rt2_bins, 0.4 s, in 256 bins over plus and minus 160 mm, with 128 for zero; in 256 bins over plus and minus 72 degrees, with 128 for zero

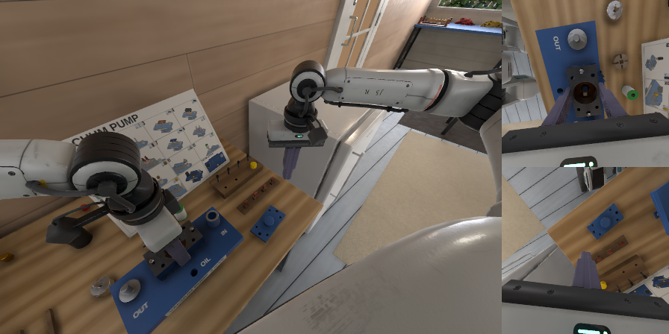R 418 -278 918, 0 0 -100, 38 92 0, 0. L 350 53 900, 0 0 -100, 93 36 0, 58. Base. Camera 143 -34 1310, 63 -29 -72, -42 -91 0

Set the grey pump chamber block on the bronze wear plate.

0 128 128 128 128 128 128 254 128 128 128 128 128 128 114 128 128 128
